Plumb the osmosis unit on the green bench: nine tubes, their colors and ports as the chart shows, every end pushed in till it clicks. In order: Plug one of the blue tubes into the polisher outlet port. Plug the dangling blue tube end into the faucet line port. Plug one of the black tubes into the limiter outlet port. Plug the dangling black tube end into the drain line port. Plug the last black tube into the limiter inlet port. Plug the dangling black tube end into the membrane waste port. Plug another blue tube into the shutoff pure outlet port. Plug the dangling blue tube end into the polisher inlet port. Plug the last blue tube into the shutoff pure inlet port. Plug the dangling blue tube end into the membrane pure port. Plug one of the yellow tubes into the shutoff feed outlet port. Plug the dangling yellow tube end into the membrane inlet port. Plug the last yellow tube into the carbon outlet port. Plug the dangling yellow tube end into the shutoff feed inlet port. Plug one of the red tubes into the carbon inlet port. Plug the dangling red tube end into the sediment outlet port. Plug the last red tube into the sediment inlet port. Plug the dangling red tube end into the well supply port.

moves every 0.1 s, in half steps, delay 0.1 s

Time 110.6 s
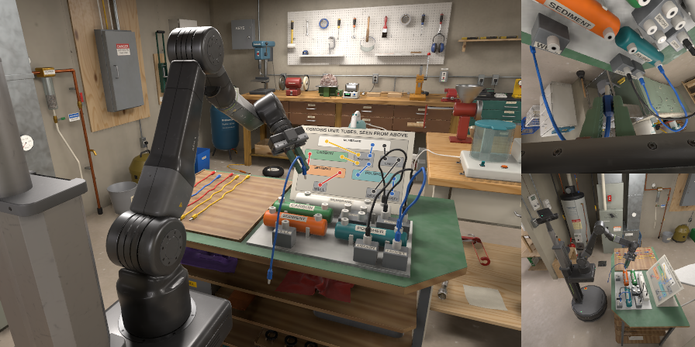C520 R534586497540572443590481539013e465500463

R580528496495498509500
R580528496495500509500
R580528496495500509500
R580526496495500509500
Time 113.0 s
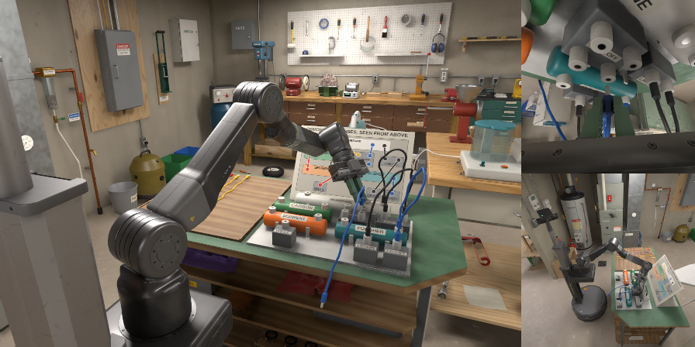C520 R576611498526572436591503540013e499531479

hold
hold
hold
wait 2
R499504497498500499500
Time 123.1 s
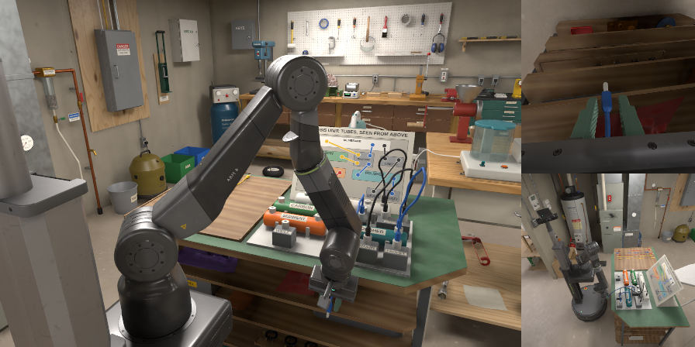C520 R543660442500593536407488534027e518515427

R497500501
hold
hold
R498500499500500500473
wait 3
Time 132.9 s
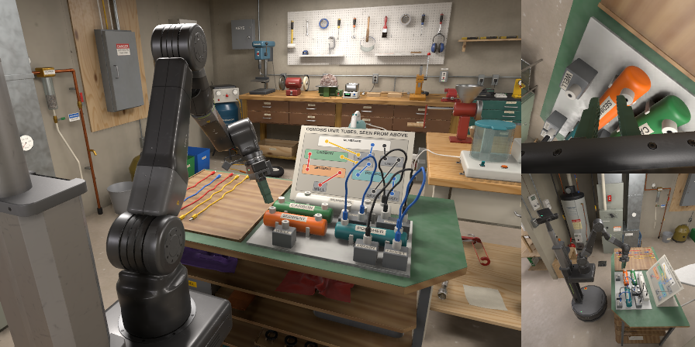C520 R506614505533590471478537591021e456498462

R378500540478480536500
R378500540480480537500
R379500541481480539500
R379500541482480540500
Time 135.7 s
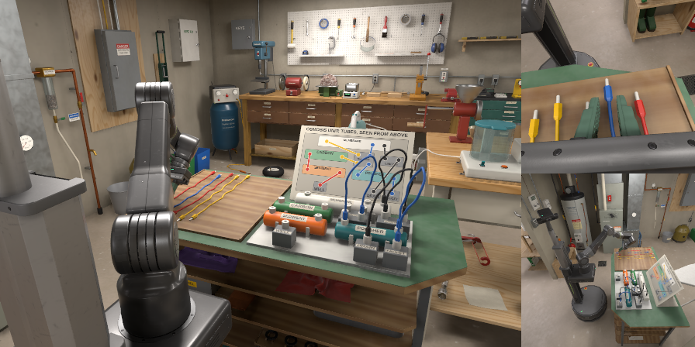C520 R412625538467569436411500546021e429532498

R496512486
R492520482500498500500
R491526479502496501500
R488530475
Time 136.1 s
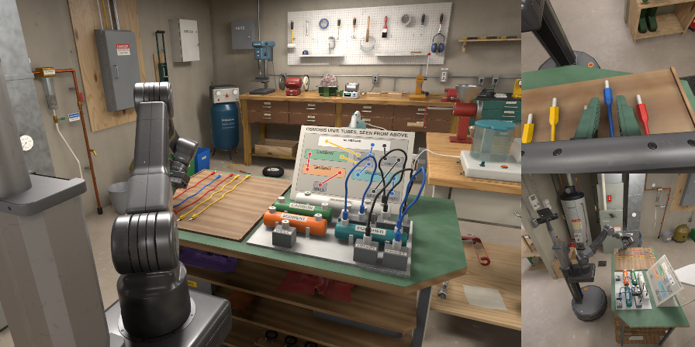C520 R411629535468569435411500545021e428532498

R490528476500496500500
R493522480
R494514485
R499506490
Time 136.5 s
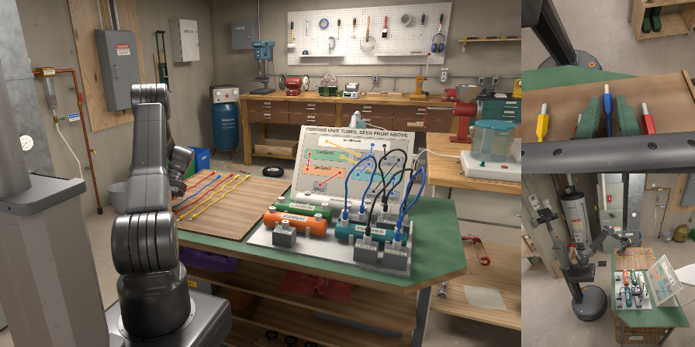C520 R409635531469569435410500543021e426533498

hold
R501498498
R501498498500500500479
hold
hold
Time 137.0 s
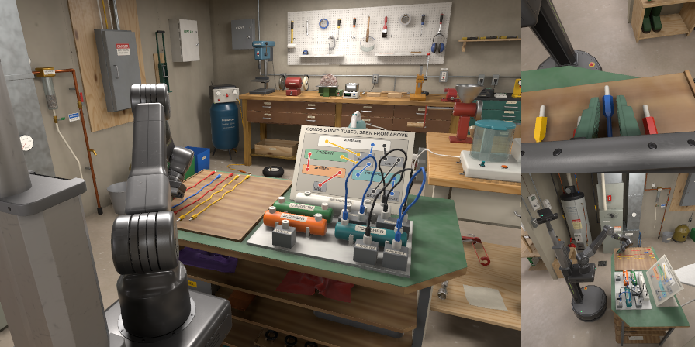C520 R409636530469569435410500543021e425533498

hold
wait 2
R499492497504500500500
R499482497508500498500
R502466496514500496500
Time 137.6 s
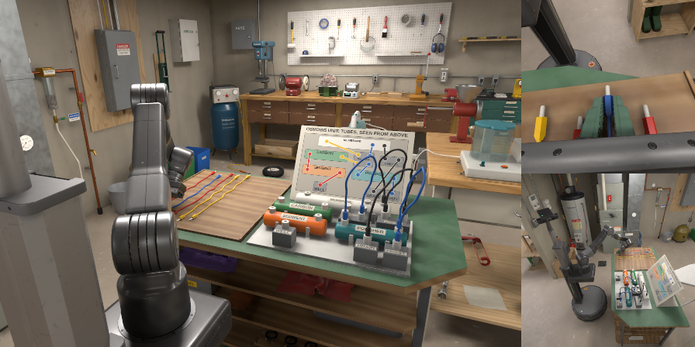C520 R409635530469569435410500543013e425532498

R505450498518504492500
R510430499521512479500
R515416502522522469500
R520404504522532460500
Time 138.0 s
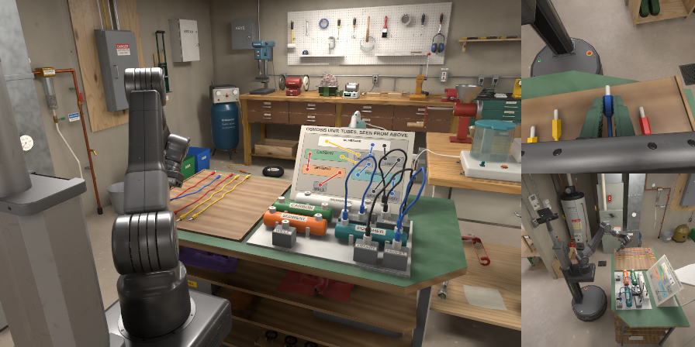C520 R409627530472578444411500545013e425519488

R527396506522542455500
R528392507525548454500
R530390507529552456500
R530390507531552460500
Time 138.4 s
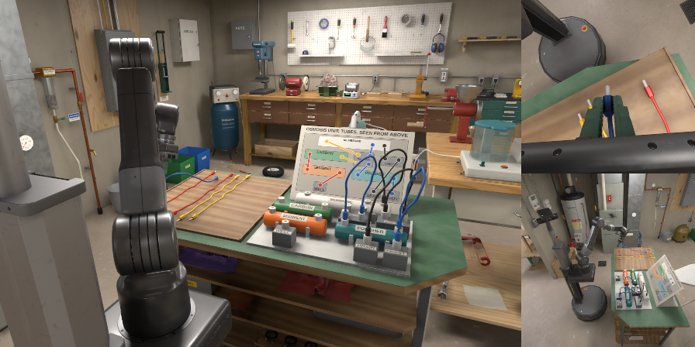C520 R415602532489594468434517573013e426502469

R531390506531554465500
R537394502529556468500
R548400499526558473500
R565412495518560480500
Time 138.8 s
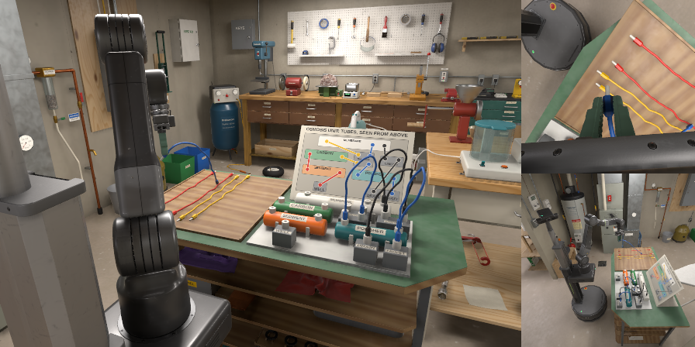C520 R421581534506599489469512594013e429492451

R580422487508564486500
R595430481501566489500
R602436476497566489500
R605440476495566488500
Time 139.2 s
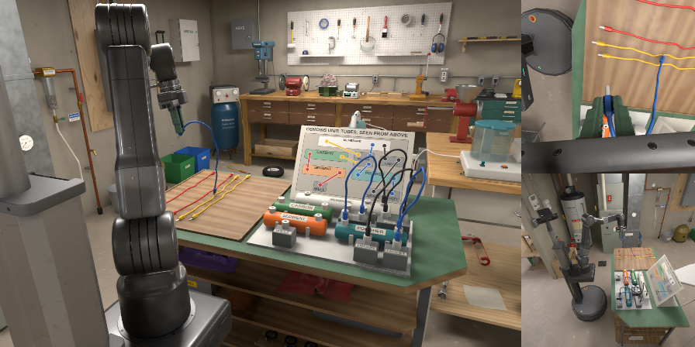C520 R436562532516599494517503599013e434489445

R606444474496566486500
R607454468498560483500
R609464460498554478500
R609478451498548474500
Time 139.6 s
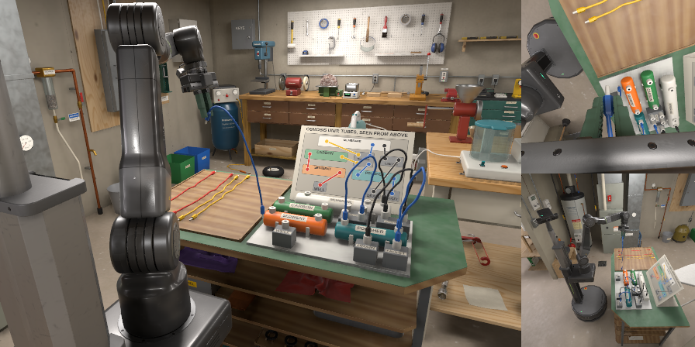C520 R462548526520596482567500574013e440489445

R611492444499544470500
R609502444499538470500
R603510450499532470500
R588526460494524474500
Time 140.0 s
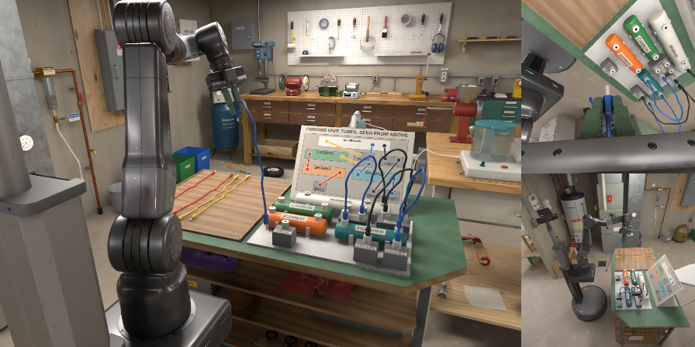C520 R484546516530592473586487550013e445488442

R574542474491516479500
R560560487486510483500
R548572497483504489500
R543574501482502490500
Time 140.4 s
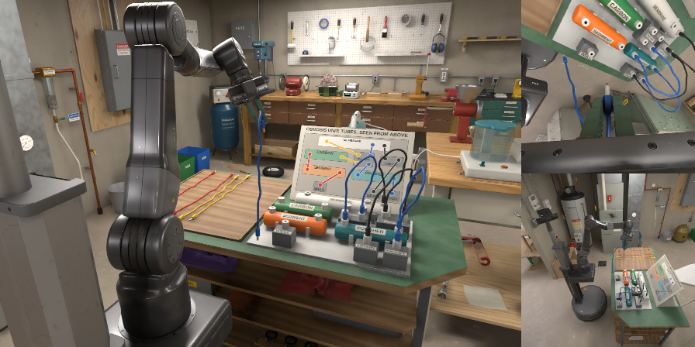C520 R502552509540584463590473535013e450489447

R543572501483502493500
R544572499483502493500
R547568498485502494500
R556558499488500498500
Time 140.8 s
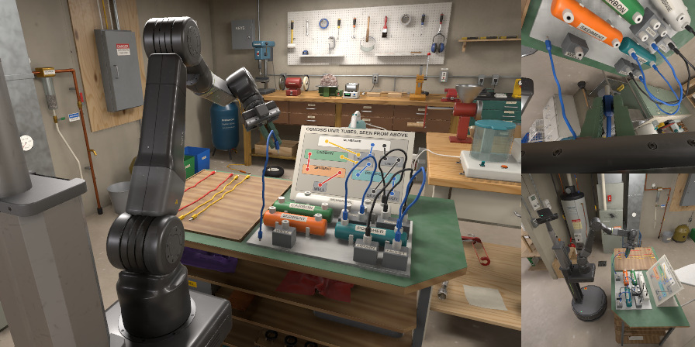C520 R514571509545574450589472537013e455496459

R564546496490500501500
R572538494493500505500
R576532494495500509500
R579528493495500509500
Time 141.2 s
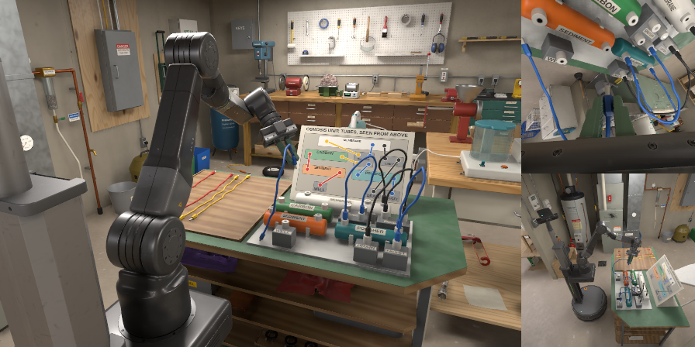C520 R525581509544570444589475538013e463503469

R581526494495498509500
R581526494495498509500
R579526493495500509500
R579526493497500510500
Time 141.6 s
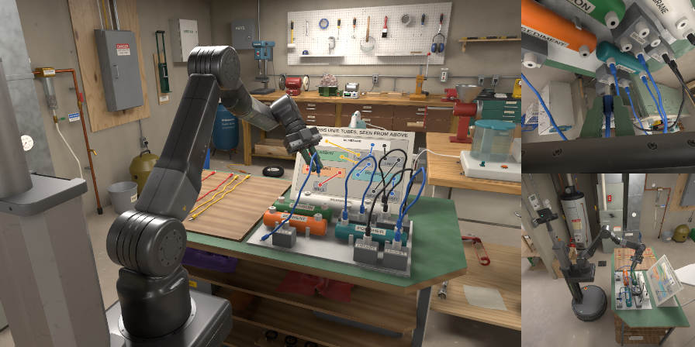C520 R544588508539571441590483539013e475511474

R579526493497500510500
R579526493495500509500
R576528494495498509500
R568530496495498509500
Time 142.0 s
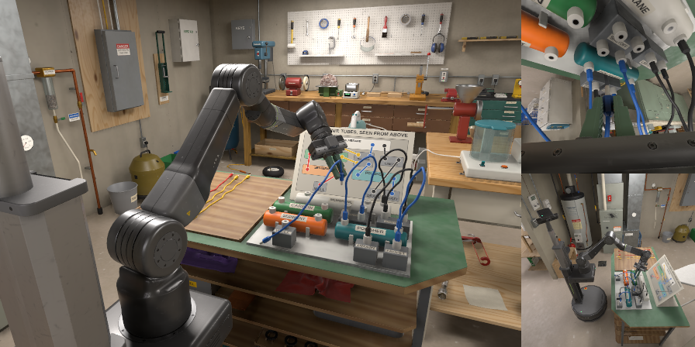C520 R564595507532572438592493539013e488522479

R558532498496500507500
R541536500497500505500
R529538502498500504500
R516536504498500504500
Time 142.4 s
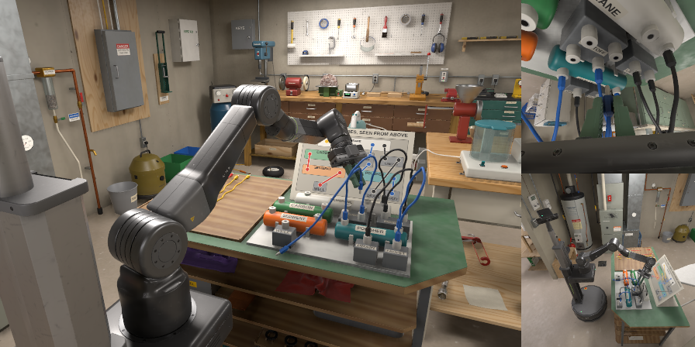C520 R577603507528572436592500540013e498535482

R509532505
R505522503
R502514501
hold
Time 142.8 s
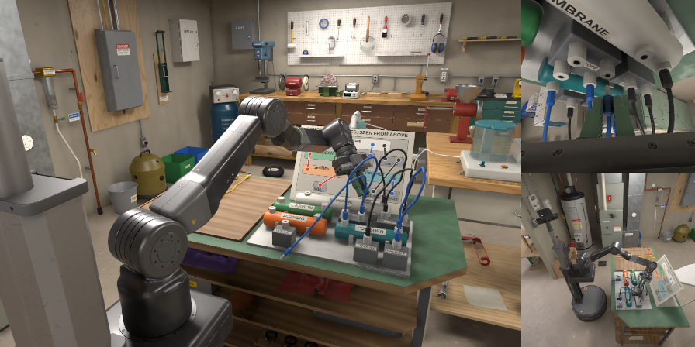C520 R581610508526572436592502540013e502542485

R498500499
R498498499499500502500
hold
hold
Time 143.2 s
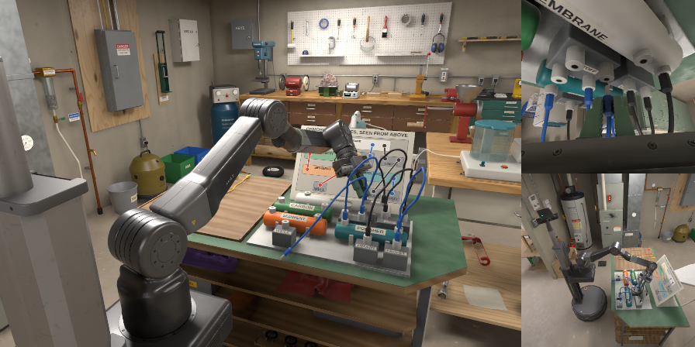C520 R581611508526572436592502540013e502543485

hold
hold
R496496500
R494496499
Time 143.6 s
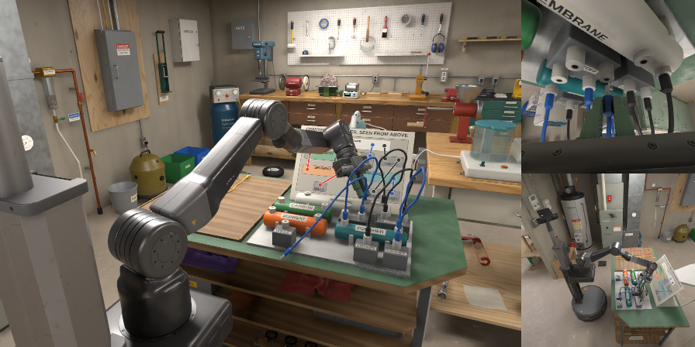C520 R581611508526572435592503540013e502543485

R494498499
hold
hold
R498502499499500497500
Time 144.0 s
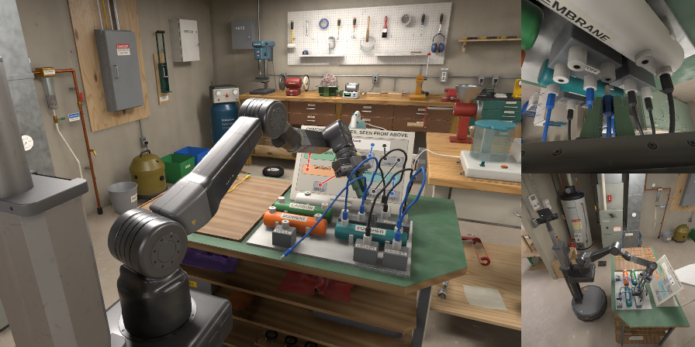C520 R580611508526572435592503540013e502543485

R499508497497500496500
R499512497
R498512499498500499500
R498510499
